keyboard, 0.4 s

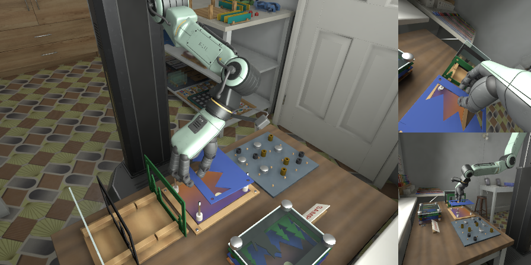R -9 483 450, -4 100 -1, -85 -3 -52, 16, tips 19 38 148, 31 74 150, 8 74 150, -13 51 67. Base. Camera 1304, 0 61 79, 100 -1 0

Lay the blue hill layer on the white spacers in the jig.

> d21 s18 q30 x15
